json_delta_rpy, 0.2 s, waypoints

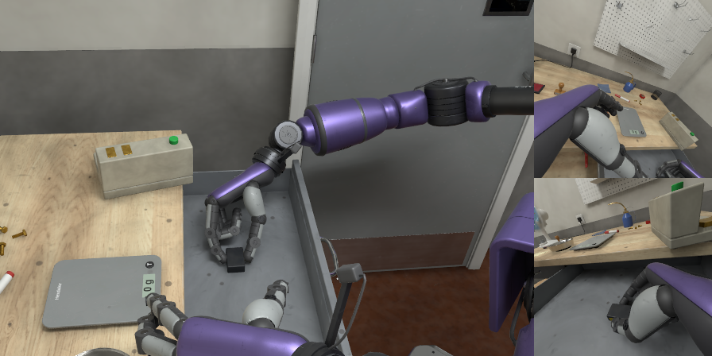R 741 275 772, -53 52 -67, 70 71 0, 16, tips 26 53 217, 26 116 218, 11 76 119, -17 71 106, -37 71 96. L 502 608 1103, 62 -61 -49, -67 -74 7, 168, tips 26 19 216, 37 -182 218, 7 -183 219, -22 -184 213, -49 -181 180. Camera 117 1032 1817, 45 -63 -63, -79 -61 5

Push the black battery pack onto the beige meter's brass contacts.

{"right": {"position": {"x": 0.1, "y": 0.0, "z": 0.1}, "grip": 0.01, "thumb": {"thumb_x": 5.3, "thumb_y": 45.7, "thumb_z": -17.4}, "index": {"index_x": 7.9, "index_y": -45.3, "index_z": -17.3}, "middle": {"middle_x": 0.0, "middle_y": 0.0, "middle_z": -5.0}, "ring": {"ring_x": -1.0, "ring_y": 1.0, "ring_z": -5.0}, "little": {"little_x": 0.0, "little_y": 1.0, "little_z": -4.0}}, "left": {"position": {"x": -0.1, "y": -0.1, "z": 0.1}}}
